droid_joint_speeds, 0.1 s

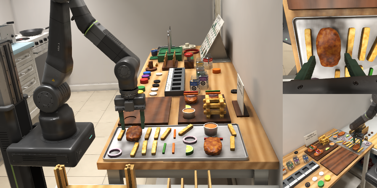R joints 2 25 111 0 44 -98, 408 -76 56, 0 0 -100, 99 12 0, 64. Torso joints 441. Base. Camera 698 -1141 580, -21 92 -34, 98 19 -9

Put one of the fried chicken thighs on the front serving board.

[0.02, 0.08, 0.02, 0.00, -0.10, -0.02, 0.42, 0.000, 0.000, 0.000, 0.00]
